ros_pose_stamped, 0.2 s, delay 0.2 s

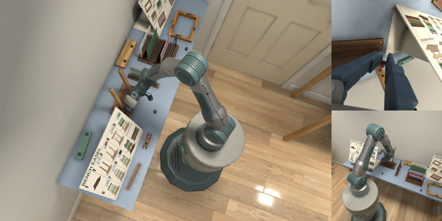R 485 -188 104, 44 40 -80, 43 69 58, 12. Base. Camera 428 329 1525, -10 -33 -94, -99 5 9
pose: {position: {x: 0.4848, y: -0.1881, z: 0.1041}, orientation: {x: 0.282, y: 0.907, z: 0.271, w: 0.158}}
gripper: {position: 0.0122}
base: {forward: 0.0000, left: 0.0000, turn_left: 0.000}

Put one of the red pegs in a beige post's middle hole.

pose: {position: {x: 0.4861, y: -0.1865, z: 0.1024}, orientation: {x: 0.280, y: 0.906, z: 0.272, w: 0.162}}
gripper: {position: 0.0061}
